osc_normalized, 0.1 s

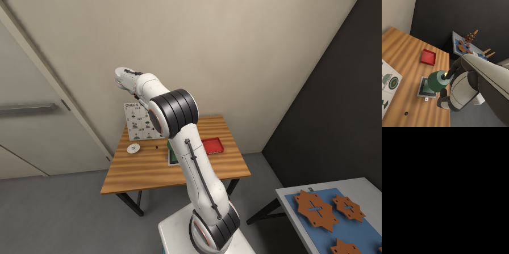R 590 -17 303, 1 2 -100, -66 -75 -2, 20, tips 24 37 155, 24 95 156, 9 62 105, -14 57 93, -31 56 84. Camera 14 116 797, 64 -36 -68, -49 -87 0

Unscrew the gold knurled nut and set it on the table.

[-0.106, -0.079, 0.007, -0.004, 0.001, -0.051, 0.71, 0.000, 0.000, 0.000, 0.000, 0.000, 0.000, 0.000, 0.000, 0.000, 0.000, 0.000, 0.000, 0.000, 0.000, 0.000]
